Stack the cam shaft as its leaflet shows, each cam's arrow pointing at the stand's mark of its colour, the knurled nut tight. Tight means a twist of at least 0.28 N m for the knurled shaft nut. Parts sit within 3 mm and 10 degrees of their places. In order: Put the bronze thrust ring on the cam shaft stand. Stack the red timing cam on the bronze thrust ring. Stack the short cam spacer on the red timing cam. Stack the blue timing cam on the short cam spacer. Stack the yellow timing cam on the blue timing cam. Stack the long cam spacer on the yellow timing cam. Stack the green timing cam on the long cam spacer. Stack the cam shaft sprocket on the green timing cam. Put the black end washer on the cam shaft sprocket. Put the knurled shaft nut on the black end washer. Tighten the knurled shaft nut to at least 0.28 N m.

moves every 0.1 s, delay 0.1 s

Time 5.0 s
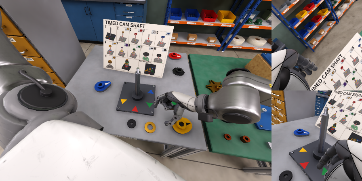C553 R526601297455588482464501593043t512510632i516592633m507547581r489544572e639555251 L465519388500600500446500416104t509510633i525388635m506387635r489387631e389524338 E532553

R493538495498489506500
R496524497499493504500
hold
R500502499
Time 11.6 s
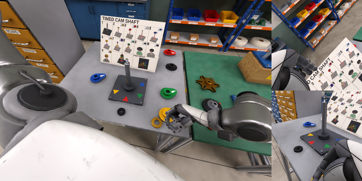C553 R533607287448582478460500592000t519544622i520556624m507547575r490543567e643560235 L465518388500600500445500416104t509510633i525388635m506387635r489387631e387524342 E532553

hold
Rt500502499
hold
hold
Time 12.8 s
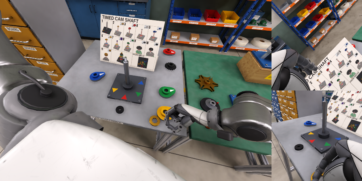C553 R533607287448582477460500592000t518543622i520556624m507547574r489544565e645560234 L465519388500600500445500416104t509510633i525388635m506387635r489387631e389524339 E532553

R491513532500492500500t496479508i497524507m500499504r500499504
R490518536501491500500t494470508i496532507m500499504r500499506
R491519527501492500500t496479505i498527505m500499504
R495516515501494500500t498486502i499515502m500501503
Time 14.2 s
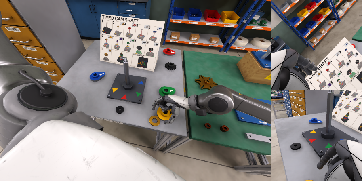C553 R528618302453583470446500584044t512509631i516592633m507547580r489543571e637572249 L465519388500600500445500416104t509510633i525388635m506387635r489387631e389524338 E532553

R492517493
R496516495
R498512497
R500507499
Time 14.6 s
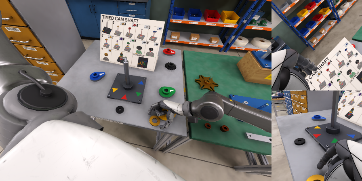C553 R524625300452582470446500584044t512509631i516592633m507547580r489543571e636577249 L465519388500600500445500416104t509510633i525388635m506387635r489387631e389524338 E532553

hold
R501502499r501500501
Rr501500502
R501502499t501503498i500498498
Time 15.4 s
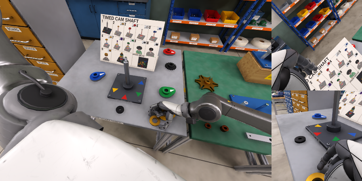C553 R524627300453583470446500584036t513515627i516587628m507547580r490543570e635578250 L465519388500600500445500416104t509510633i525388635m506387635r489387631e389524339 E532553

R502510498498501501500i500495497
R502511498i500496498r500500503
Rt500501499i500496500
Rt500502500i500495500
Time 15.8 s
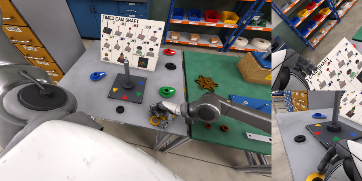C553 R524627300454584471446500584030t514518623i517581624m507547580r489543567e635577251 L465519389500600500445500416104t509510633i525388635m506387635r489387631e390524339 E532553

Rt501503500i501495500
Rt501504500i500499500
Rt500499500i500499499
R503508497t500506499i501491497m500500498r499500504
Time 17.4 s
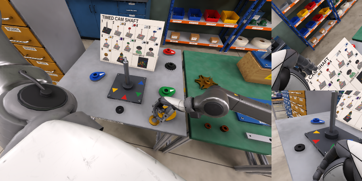C553 R524617300451582469448501585000t518542623i519557624m507547580r489543571e636571251 L465519388500600500445500416104t509510633i525388635m506387635r489387631e389524338 E532553

R521472496501504500500t500506498i501494497
R528462495501505500500t501506497i502493496m500500496r500500497
R532456496500506500500t500503499i501496498
R532454496500506500500t500503499r500500497
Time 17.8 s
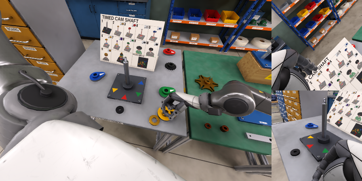C553 R533604299450582474453500588000t519544622i520556624m507547578r489543570e641564244 L465519388500600500445500416104t509510633i525388635m506387635r489387631e389524338 E532553

R531454495500505500500m500500497r500501497e513468470
R531454495500505500500t500502499i500497498
R531453496499506500500r500501498
R531453496499506500500
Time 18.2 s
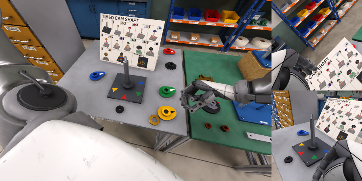C553 R546584298448583478461500592000t518543622i520556624m507547574r489544566e647549230 L465518388500600500446500416104t509510633i525388635m506387635r489387631e389524339 E532553

R531453496500506500500
R530452496500505501500e503477471
R530452496500505501500i501498499e502476471
R530453496500506500500
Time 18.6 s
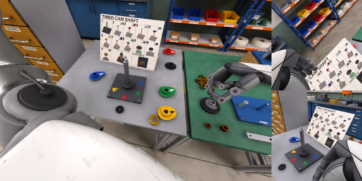C553 R559565296446582483469500595000t518543622i520556624m507547574r489544565e649539217 L465518388500600500445500416104t509510633i525388635m506387635r489387631e389524339 E532553

R530453496500506500500
R529453496500506500500
R524460496499505500500
R517470497499503500500t500502499
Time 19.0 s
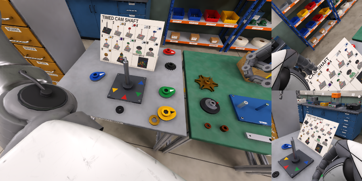C553 R571546295445583488478499598000t518543622i520556624m507547574r489544565e648530206 L465519388500600500445500416104t509510633i525388635m506387635r489387631e389524339 E532553

R510482498
R505493499500501500500
R501498499
hold
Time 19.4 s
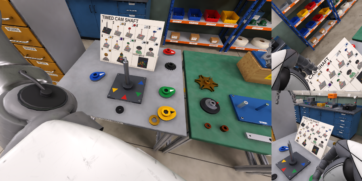C553 R575540295444582489481500598000t518543622i520556624m507547574r489544565e647528204 L465519388500600500445500416104t509510633i525388635m506387635r489387631e389524339 E532553

hold
hold
B500501500
B502510500
B505526499
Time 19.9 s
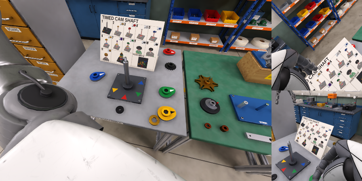C553 R575540295444582489481500598000t518543622i520556624m507547574r489544565e647527204 L465518388500600500445500416104t509510633i525388635m506387635r489387631e389524339 E532553

B508540499
B510548499
B510550499
B508543499
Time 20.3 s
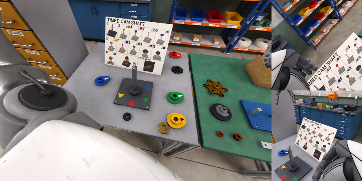C553 R575539295445583489481500598000t518543622i520556624m507547574r489544565e649527202 L464519389500600500446500416104t509510633i525388635m506387635r489387631e391524336 E532553

B506529499
hold
Rt500501499
Ri500498498
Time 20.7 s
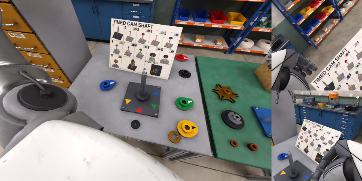C553 R576539294445583489481500598000t518543622i520556624m507547574r489544565e648527202 L466519388500600499445500416104t509510633i525388635m506387635r489387631e390524338 E532553

hold
hold
hold
hold
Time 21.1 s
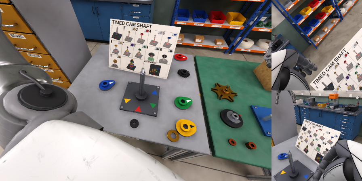C553 R575540295445582489481500598000t518543622i520556623m507547574r489544565e647527204 L465519388500600500446500416104t509510633i525388635m506387635r489387631e389524338 E532553

L501498497
hold
hold
hold
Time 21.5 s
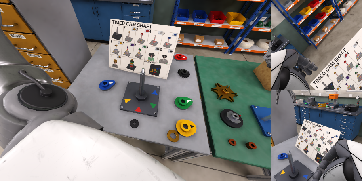C553 R575540295444582489481500598000t518543622i520556623m507547574r489544565e647527204 L465518388500600500446500416104t509510633i525388635m506387635r489387631e388524339 E532553

R499500500
R497504505501502499500
R494510514502505498500e500498511
R489516524503507498500e499495518
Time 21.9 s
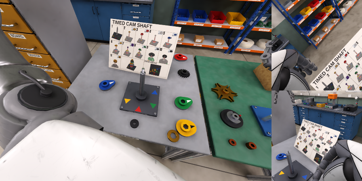C553 R574540296445583490482500598000t518543622i520556623m507547574r489544565e647527205 L465519388500600500445500416104t509510633i525388635m506387635r489387631e389524339 E532553

R484522532504508497500t500502499e498492525
R479527537507509496500e496488529
R474529539510509496500e494484533
R467530536513506497500t500502500e490480537
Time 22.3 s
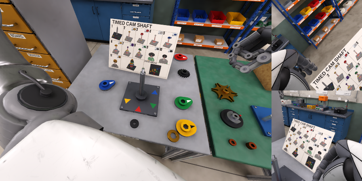C553 R567551312448586502494493600000t518543621i520556623m507547574r489544565e646524214 L465518388500600500446500416104t509510633i525388635m506387635r489387631e389524339 E532553

R461530530515501498500e487475538
R457530520516496500500e482470538
R455530506514490501500e478464536
R455532490510483501500e473462536
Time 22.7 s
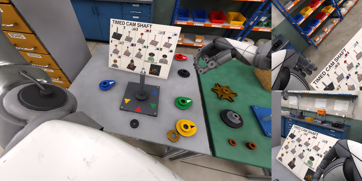C553 R551564324449584519492474596000t518543622i520556623m507547574r489544565e642514230 L465519388500600500446500416104t509510633i525388635m506387635r489387631e389524338 E532553

R460534474505478501500e470461533
R470536460500476500500e467461528
R482536450494475499500e465460523
R494533444488475497500e462459519
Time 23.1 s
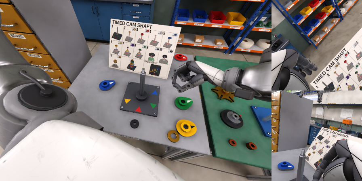C553 R536579313444583506463469588000t518543622i520556623m507547574r489544565e631500243 L465519388500600500446500416104t509510633i525388635m506387635r489387631e389524338 E532553

R506528443485478495500e462461516
R514522447484481493500e464465512
R518516455485485492500e469472509
R517510466487489493500e474479508
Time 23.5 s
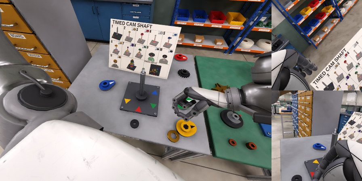C553 R538590289452584473437488577000t518543622i520556623m507547574r489544565e619486249 L465519388500600500445500416104t509510633i525388635m506387635r489387631e389524338 E532553

R512505478491493495500e481485506
R506502489
hold
hold
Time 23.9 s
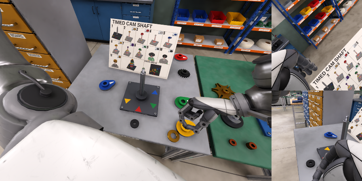C553 R543592281459582461431499572000t518543622i520556623m507547574r489544565e612480250 L465518388500600500445500416104t509510633i525388635m506387635r489387631e389524338 E532553

R501501499
R502508501500499499500t500498502i500502502m500500501r500500501
R503517503500498499500t497485507i498516507m500500502r500500503
R505528506500496500500t495472509i497531509r500499505
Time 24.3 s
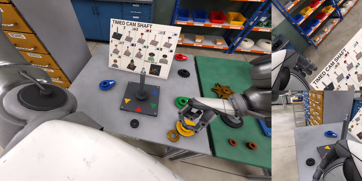C553 R543594281460583460430500571000t518542623i520558624m507547574r489544566e612481251 L465518388500600500445500416104t509510633i525388635m506387635r489387631e389524339 E532553

R507536508500495500500t495470507i497532507m499500506r500499505
R507539507500495500500t497483503i498521503
R506537506500496499500t498488500e498530530
R504529503500497499500m500500501e496523524
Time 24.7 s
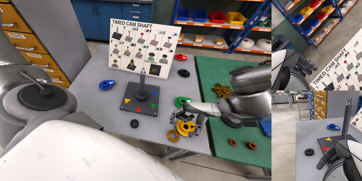C553 R546609284463582457425500566041t513512632i516592633m506547580r489543571e614493262 L465519388500600500445500416104t509510633i525388635m506387635r489387631e389524338 E532553

R502520501e498517515
R501510500501499500500t500501500i500499500e500510507
hold
hold
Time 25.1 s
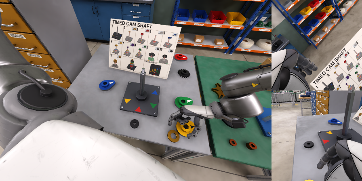C553 R547617285464582456423501564045t512508631i516593633m506547581r489543571e614500269 L465518388500600500445500416104t509510633i525388635m506387635r489387631e389524338 E532553

hold
hold
R496505493
R492512487
R492517486
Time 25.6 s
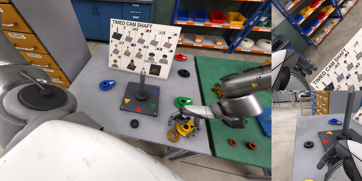C553 R546618285464582456423501564044t512510632i516592633m506547581r489543571e614501269 L465519388500600500445500416104t509510633i525388635m506387635r489387631e389524338 E532553

R494518490501501501500
R497516494
R499512497
R500506498e497505506
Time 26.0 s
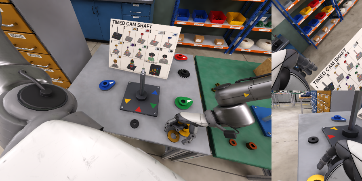C553 R543625281463582457424500565044t512510632i516592633m506547581r489543571e618509271 L465519388500600500445500416104t509510633i525388635m506387635r489387631e389524338 E532553

Re495500505
R500500499
hold
Rt500502498i500499498
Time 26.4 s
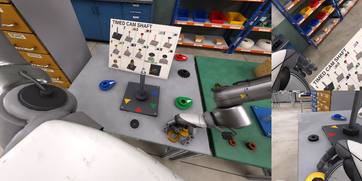C553 R543627281463583457424500565044t512509632i516592633m506547581r489543571e617511272 L465519388500600500446500416104t509510633i525388635m506387635r489387631e389524338 E532553

R500502499t501505495i500495495
R500504499
R500505499t501505495i500495495
R500504499t501504496i500496495
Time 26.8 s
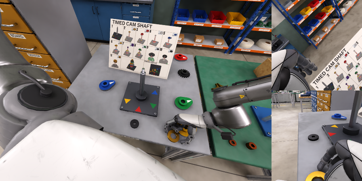C553 R543627281463582457424500565038t513513628i516588630m506547581r489543571e617512273 L465519388500600500445500416104t509510633i525388635m506387635r489387631e389524338 E532553

R500505499t501504497i500496496
R500505499t501502497i500501501
R501503499500500500500t501502499
Rt500503500
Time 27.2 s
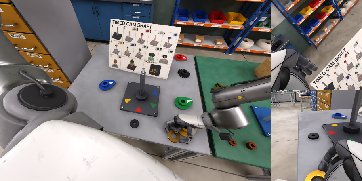C553 R543629281463583457424500565032t514517622i516584625m506547581r489543571e617513274 L465519388500600500446500416104t509510633i525388635m506387635r489387631e389524338 E532553

Rt499502503i500496498m500500499
R500503498t500510502i501487496m500500497r500500497
Rt500518499i502480493m500500496
R500502498t501520498i503481494r500500497
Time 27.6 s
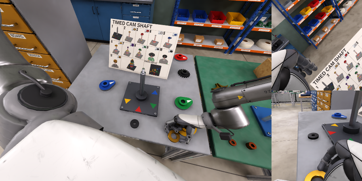C553 R543629281463583457424500565030t514519623i517583625m506547580r489543571e617513273 L465519388500600500445500416104t509510633i525388635m506387635r489387631e389524338 E532553

R500498498t501518496m500500497r500500497
R500490498t501514495i502487496m500500497r500500497
R499476500500502500500t501513496m500500497r500500497
R498463502500505500500t501513496m500500497r500500497
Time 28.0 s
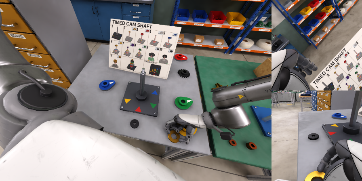C553 R543627281464583457424500565025t515521623i517579624m506547575r489544567e617511273 L465519388500600500445500416104t509510633i525388635m506387635r489387631e389524338 E532553

R495455505500510500500t501514496i502486495m500500497r500501497
R493452509500516501500t501515496i502485495m500500497
R491454514500519501500t501516496i502484495m500501498
R489457517500519500500t501517495m500501498r500501499
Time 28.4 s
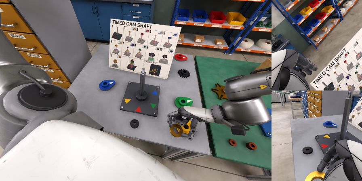C553 R541610284458583462434500575026t515521623i517579624m506547571r489544563e616496263 L465519388500600500445500416104t509510633i525388635m506387635r489387631e389524338 E532553

R487459519500519500500t501517495i502483494r500501498
R485461521501520501500t501518495i503482494
R483463523501520501500t501519495i503481493m500500499r500501499
R483465524500519500500t501519495r500501499
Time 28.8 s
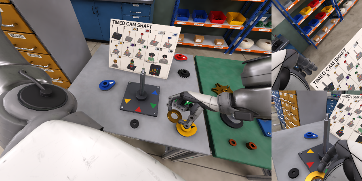C553 R536593293449583476458500591026t515521623i517579624m506548569r489545561e615485252 L465519388500600500445500416104t509510633i525388635m506387635r489387631e389524338 E532553

R482467525500519500500t501519495
R480469527501520500500t501519494
R479471529501520501500t501519494m500501499e505511508
R480473530501520501500t501519494e495507516
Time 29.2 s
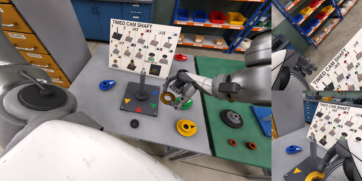C553 R528579305445583491485501599026t515521623i517579624m507548568r489546560e615482250 L465519388500600500445500416104t509510633i525388635m506387635r489387631e389524338 E532553

R478476531501519501500t501519495e485502522
R477479531501518500500t501519495e477498525
R481485525501515500500t501519495e477497522
R486491518501511500500t501519495e481498517
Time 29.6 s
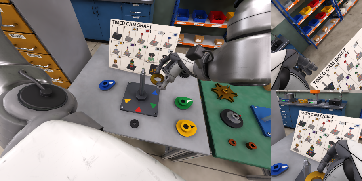C553 R519569319445583506512501599026t515521622i517579624m506549568r489546560e609482257 L465519388500600500446500416104t509510633i525388635m506387635r489387631e389524338 E532553

R494495509t501519495
R499498502501502500500t501519494
Rt501519494
Rt501519495
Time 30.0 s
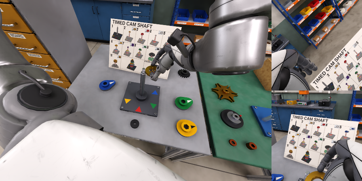C553 R516567325446583512522500597026t515521622i517579624m506549568r489546560e604481261 L465519388500600500445500416104t509510633i525388635m506387635r489387631e389524338 E532553

Rt501519495
Rt501519495
R500499499t501519495
R500499499t501519495
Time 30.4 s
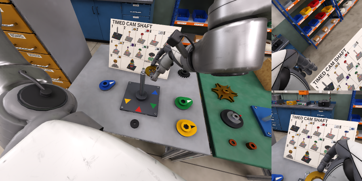C553 R516567325446583513522500597026t515521622i517579624m506549568r489546560e604481261 L465519388500600500446500416104t509510633i525388635m506387635r489387631e389524338 E532553

Rt501519495
Rt501519494
R500499498t501519494
Rt501519495i503481494
R497500503t500519495
R491501511t500519495
R486503518t500519494
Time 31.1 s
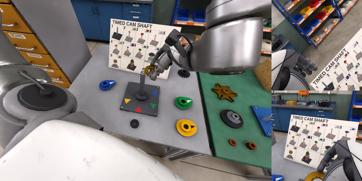C553 R515567326446583513522500597026t515522622i517579624m506549568r489546560e603481262 L465519388500600500445500416104t509510633i525388635m506387635r489387631e389524338 E532553

R483504522500500499500t500519494
R486510519t500519494e482507520
R493518510t500518495i503481493e490513519
R499521502t500518495e498517516
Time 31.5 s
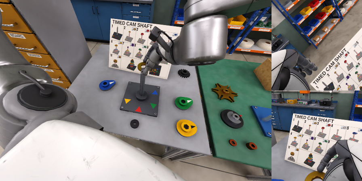C553 R508571335447584512522500598026t515522622i517580624m506549568r489546560e597483270 L465519388500600500446500416104t509510633i525388635m506387635r489387631e389524338 E532553

R501519498t500518495e501516513
R501520497t500518495
R500526498t500518495
R500535499t501521494i504478492
